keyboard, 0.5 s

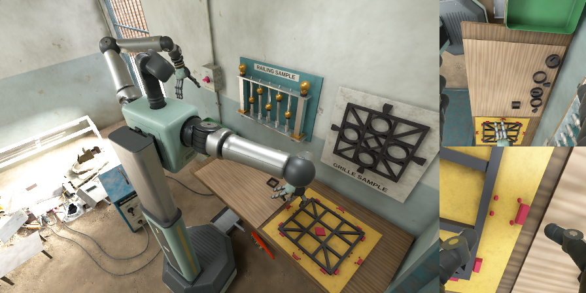R 282 985 716, -3 100 2, -87 -4 49, 66, tips 0 -45 145, 23 99 133, 0 39 147, -23 103 129. L -246 570 1269, 17 98 -7, 74 -8 67, 126, tips 0 76 145, 23 -74 147, 0 -74 147, -23 -74 147. Base. Camera 1058, -6 63 78, 100 10 0

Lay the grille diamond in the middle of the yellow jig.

R> a38 w110 e10 j1 x5 thumb 0 3 0 middle 0 1 0 ring 0 -1 0
